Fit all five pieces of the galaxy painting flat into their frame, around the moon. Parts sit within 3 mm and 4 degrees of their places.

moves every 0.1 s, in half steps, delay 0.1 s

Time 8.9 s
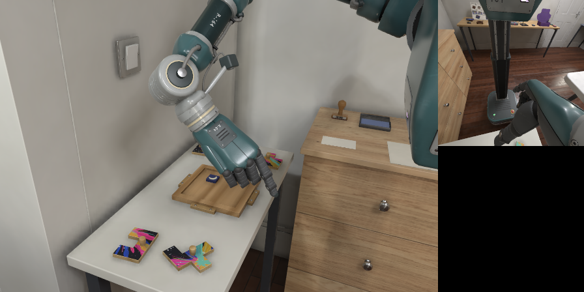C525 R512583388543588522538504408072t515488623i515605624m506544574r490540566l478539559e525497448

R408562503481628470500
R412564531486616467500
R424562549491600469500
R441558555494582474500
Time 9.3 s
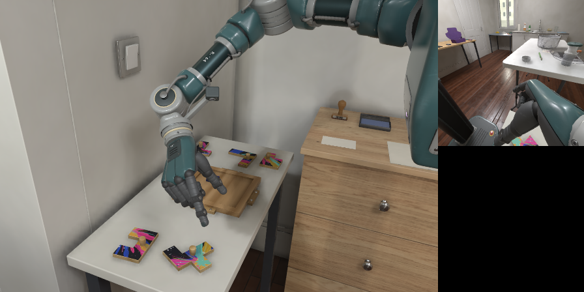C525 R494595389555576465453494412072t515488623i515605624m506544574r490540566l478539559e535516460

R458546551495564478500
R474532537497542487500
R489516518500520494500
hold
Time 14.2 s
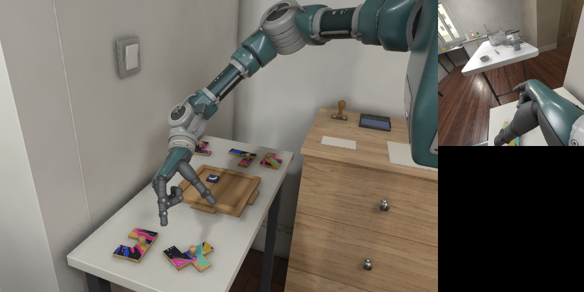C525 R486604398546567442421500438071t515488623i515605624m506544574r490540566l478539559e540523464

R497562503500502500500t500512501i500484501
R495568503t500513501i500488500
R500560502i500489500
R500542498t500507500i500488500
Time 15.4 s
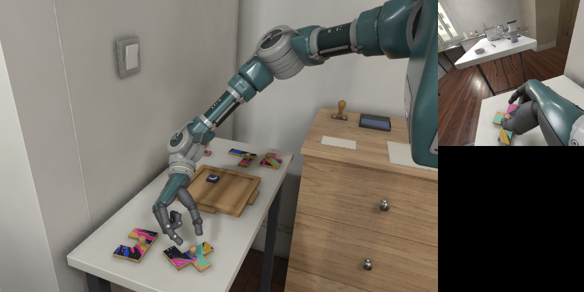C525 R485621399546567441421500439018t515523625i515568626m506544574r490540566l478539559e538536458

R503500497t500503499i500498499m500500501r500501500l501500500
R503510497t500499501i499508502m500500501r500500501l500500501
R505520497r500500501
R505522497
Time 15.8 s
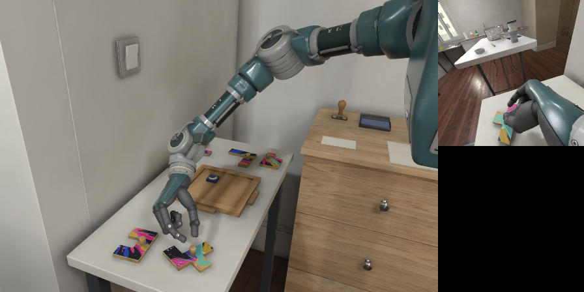C525 R485622399546567441421500439011t515528624i515565625m506544574r490540566l479539559e538537457

R503522497t500503500i500497500
R503520497t500505499i500495499
R500520498t500509498i501491498m500500497r500500498l501500498
R500514498t500504500i501495500m500500501r500500499l501500500
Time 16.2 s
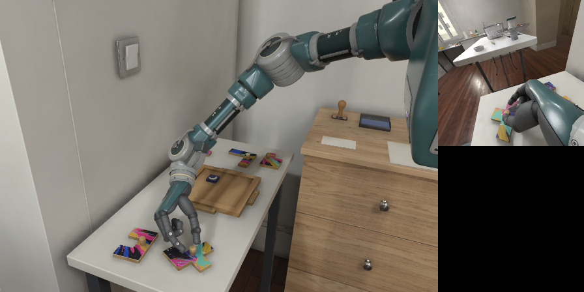C525 R486627399546567441421500439008t515530624i515563625m506544574r490540566l478539560e538541456

R500508498t500497501m500500501r500500501
R501504496i500498501r500500501l500500501
Ri500496500
Ri500495500
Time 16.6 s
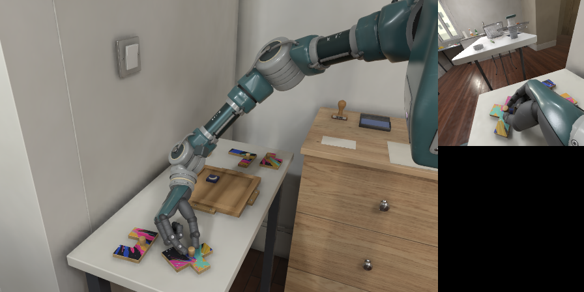C525 R486629399546567441421500439006t515529625i516558626m506544574r490540566l479539560e538542455

R502500499i501494500
Ri501494500
Rt500507499i501495498m500500499r500500499l500500499
R500496498t500513497i501491496m500500497r500500497l500500498
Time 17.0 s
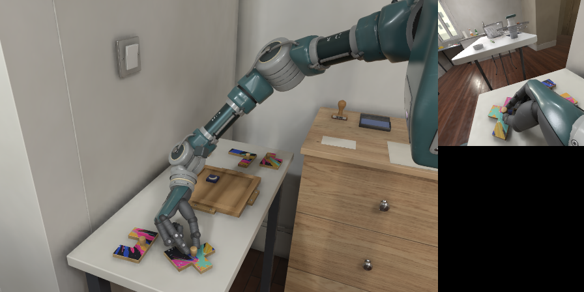C525 R486629399546567441421500439004t515529625i517552626m506544574r490540566l479539560e538542455

R500476498500502500500t501513497i501493497l501500497
R502456499500504500500t500508499i500498500m500500497r500500497
R504452501500516500500t501509498i500498499m500500497r500500497l501501498
R505460503500528500500t501511498i501495498m500500497r500500497l500500498
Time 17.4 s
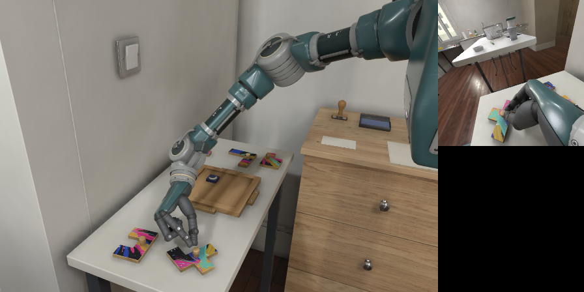C525 R486623399544567440419500441000t515536624i517547624m506544571r490540563l479539557e541537460

R503476503500522500500t501511497i501492497m500500497r500500497l500500498
Rt502511497i502491497m500500497r500500497l500500498
R499500496500502500500i502490496m500500497r500501497l500501498
Ri502491497m500500497l500501498
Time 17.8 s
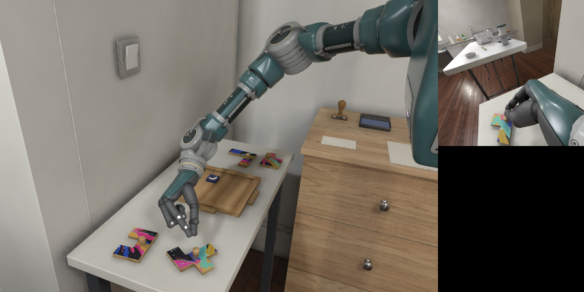C525 R486619400536567435413500451000t514539624i518548625m506544567r490540559l479540554e544534464

Rt501503499i500498499m500500497r500501498l500501498
Ri500499499m500501499r500501500l500501499
Rt500501499i499502500m500500502l500500501
R501502496500498500500t500495500i498512502m500500506r500499503
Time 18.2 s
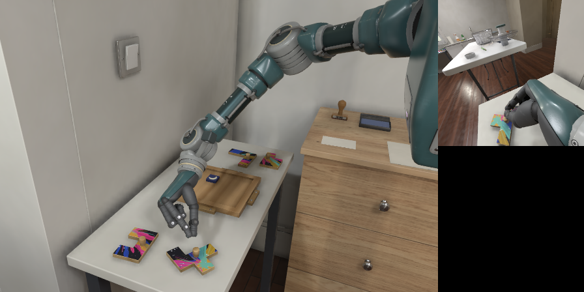C525 R486620400536567435413500452000t515537624i518547624m506544564r490541557l478541552e545534464

R501504496500496500500t500490500i497520502m500498508r500499505l500499504
R503506497502494500500t501489500i498520501m500499507
R503506497502494500500t500493500m500500505
R503506495502494500500t500497500i499505499m500501502r500500502l500500502
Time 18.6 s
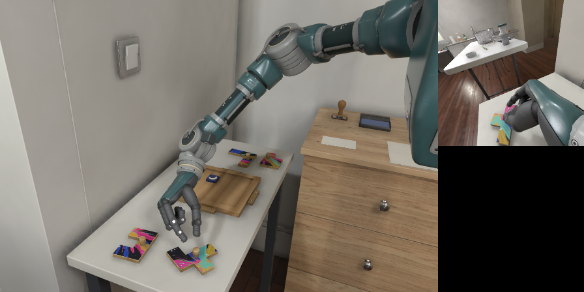C525 R486621400538567436414500449012t515527624i516566626m506543573r490540562l478540556e543535463

R505506495500492500500r500500502
R505508497500492502500r500500502l500500502
R503508497500494502500r500500502
R503504497502496500500l501499502
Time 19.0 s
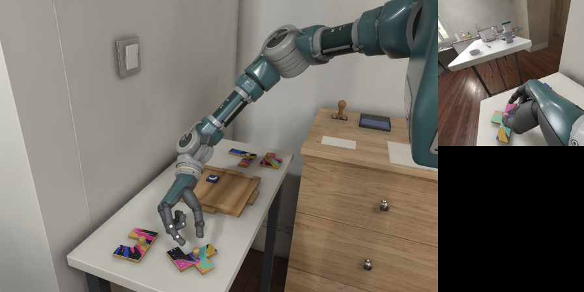C525 R487622399541567438417499445015t515525624i515568626m506543574r490540565l478540558e542537461

R501502496502496500500t500501500
R501502496
hold
hold
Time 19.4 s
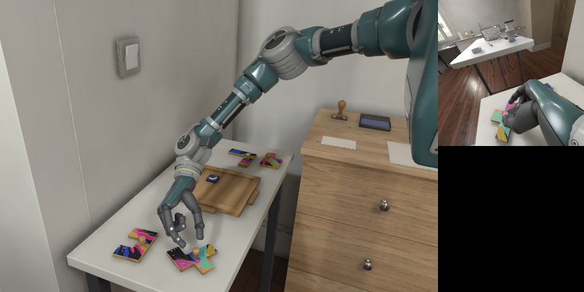C525 R487623399542568440418500443015t515526624i515568626m506543574r490540566l479539560e541537460

hold
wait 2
R510510492
R516520487t500502500i500497500
R515524489t500504500i500496500
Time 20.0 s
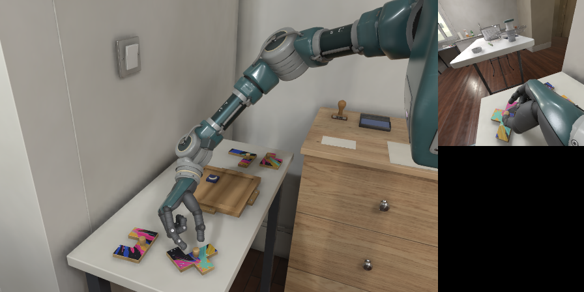C525 R489625398542568440418500443014t515526624i515568626m506543574r490540566l479539560e542538460

R505522495t500504500i500495500
R501516496t500504500i500495500
R500508498t500504500i500495500
R500504498i501495500
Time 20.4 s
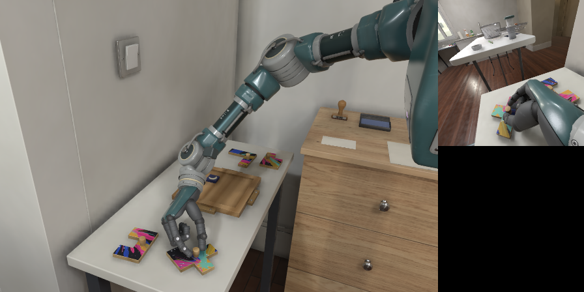C525 R489629398542568440418500443006t515531624i515561626m506543574r490540566l479539560e542541459

Rt500504500i501495500
Rt500504500i500499500
Rt500503499i500496498
Rt500507498i501491497m500500497r500500498l500500498
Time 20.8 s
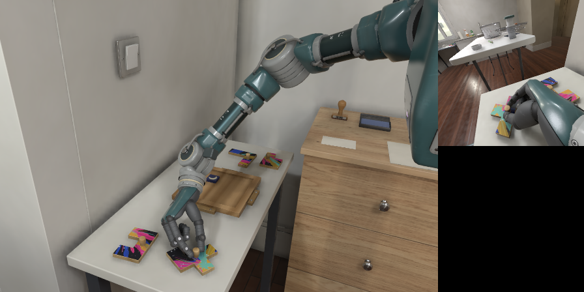C525 R489629398542568440418500443003t515533625i515560626m506544574r490540566l479539560e542541459

Rt501510496i502487495r500500497
R501496496i502488496m500500497l501500497
R501476496t501511496i502488496m500500497r500500497
R502456499500504500500t501512497m500500497r500500497l501501498
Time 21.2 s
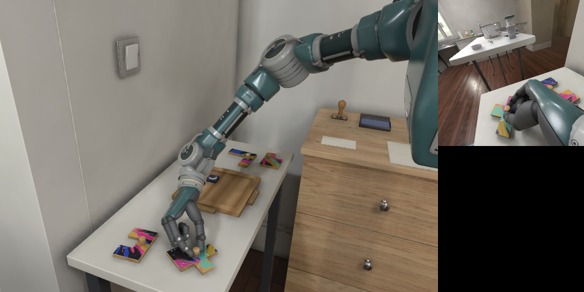C525 R489628398542568440418500443002t515533624i516558625m506544570r491540562l479539557e542540459

R503450503500518500500m500500497l500500498
R507458506500532498500m500500497r500500497l500500498
R509464515500538498500
R511470523500538500500m500500497r499501497l500501498
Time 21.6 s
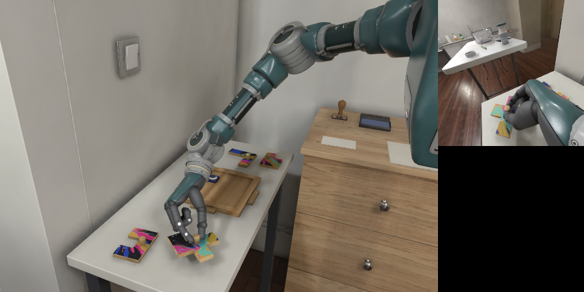C525 R490619399530568433409500459002t515533624i516558625m507544567r491540559l479540554e550533468

R513482530500540500500
R516490533500540500500m500500497l500501498
R516496535500540500500
R517498537500540500500m500501498r500501499l500501499
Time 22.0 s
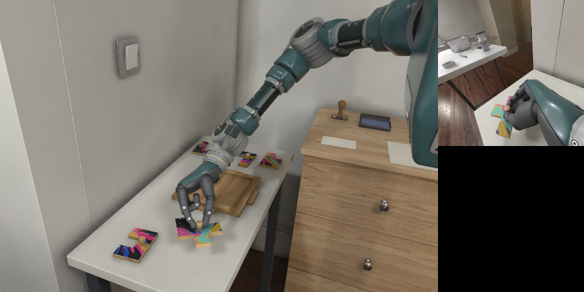C525 R492616406510568427401500487002t515533624i516558625m507544564r490541557l478541552e565533475

R518500535498540500500
R516498535498540500500
R516500533500540500500r500502499
R516500533500540500500
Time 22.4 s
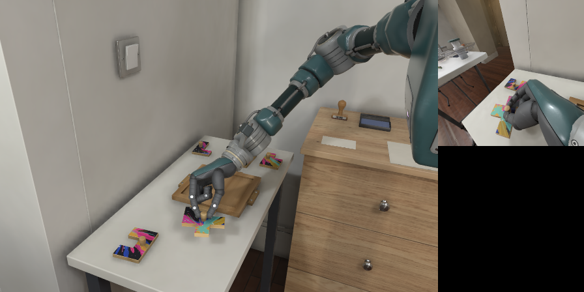C525 R495616414489567427401500516003t515533624i516558625m507545563r490542556l478542551e583539477

R518500535500540500500
R518500535500540500500
R516500535500540500500
R516500535500540500500
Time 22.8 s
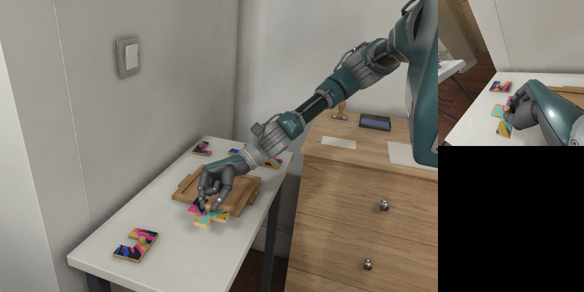C525 R498616421469567433410501543003t515533624i516558625m507545563r490543556l478542551e601548474

R516500535500540500500e567534472
R516500533500540500500e557530471
R516500533500540502500e551528472
R516500533500540502500
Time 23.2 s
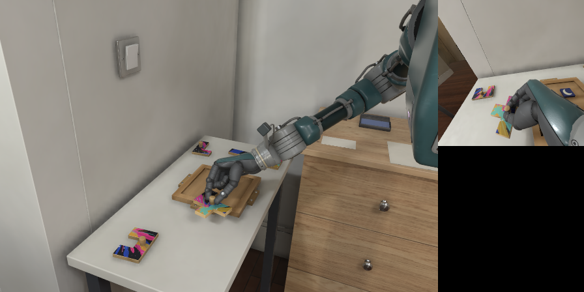C525 R500616429451567444425500566003t515533624i516558625m507545563r490543556l478542551e613555468

R514498533500540500500
R515500531500540498500
R515500531500540500500
R515500531502540500500e519522474
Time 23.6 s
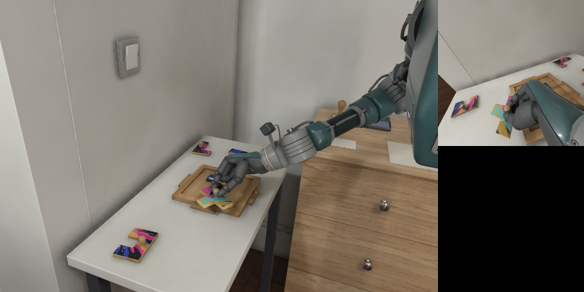C525 R503616437437567461447501585003t515533624i516558625m507545563r490543556l478542551e620560462

R515500531502540500500e513522474
R513500530500540500500e509526473
R513500530500540500500e507530473
R513500528500540500500e503530472
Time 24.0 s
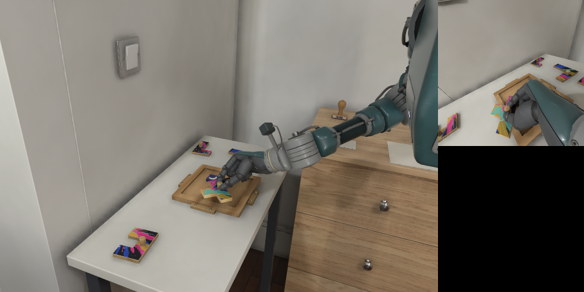C525 R505616444428567480474500596003t515533624i516558625m507545563r490543556l478542551e622565456

R513500530500540500500
R513500530500540498500
R513500530500540498500
R513500530500540500500
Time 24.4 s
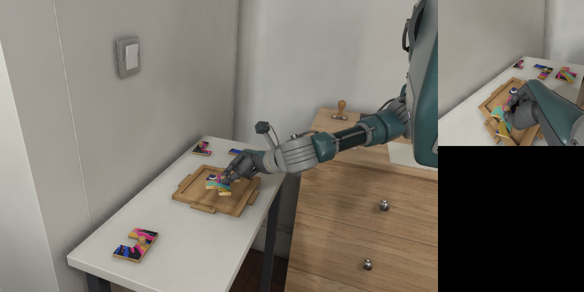C525 R508616452426567501502500600003t515533624i516558625m507545563r490543556l478542551e621572450

R513502530500540500500e483532469
R511504530502540499500e477530469
R508510527502538500500e474532464
R508520518500536500500e473534462
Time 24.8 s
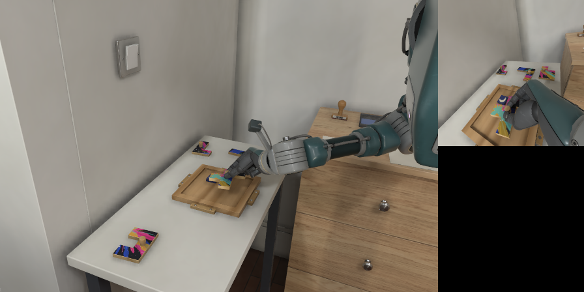C525 R510617459429567522530500595003t515533624i516558625m507545563r490543556l478542551e617579443

R506530510500524500500
R503534505500512500500
R502524500
hold
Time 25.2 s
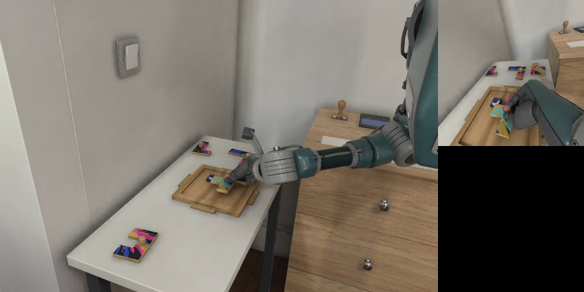C525 R511623462432567530541501591003t515533624i516558625m507545563r490543556l478542551e614583438

hold
hold
Rt502512496i502489497
hold
hold
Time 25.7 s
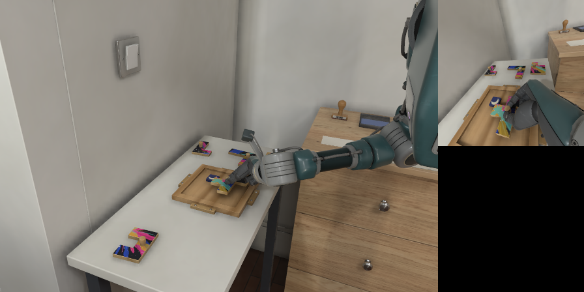C525 R511623461432567530541501591002t515534624i516558626m507545563r490543556l478542551e614583438

hold
R500498492507502498500
R500500485510504494500
R502500486507504496500
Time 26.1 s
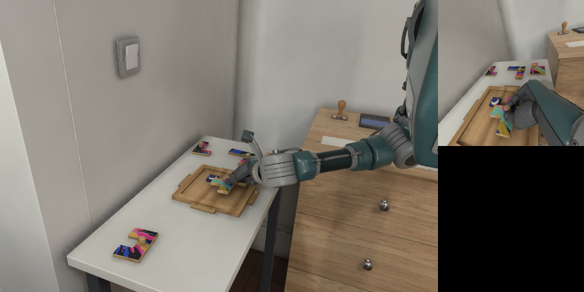C525 R511623460434567533542497591002t516534624i516559626m507545563r490543556l478542551e612584436

R501502494
R500504498
R500506498
R500506498
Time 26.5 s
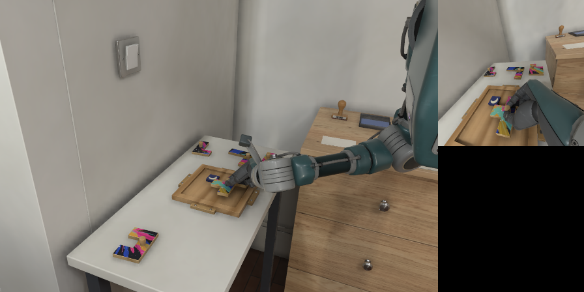C525 R511624460434567534543495590002t516534624i516559626m507545563r490543556l478542551e612585435

R500506498
R502508499
R502508499
R502508499
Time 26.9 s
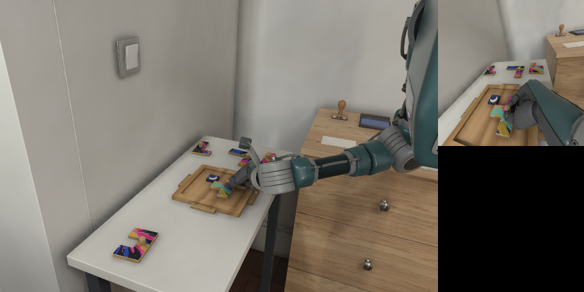C525 R511626460434567535543495590002t516534624i516559626m507545563r490543556l478542551e612585435

R503504497502502500500
R503502497
R503502497500500500500
hold
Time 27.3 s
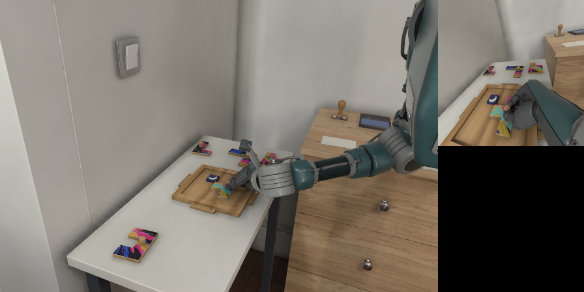C525 R511626460434567535543495590002t516534624i516559626m507545563r490543556l478542551e612585434

hold
R503500497500504500500
R503498497500506500500
hold
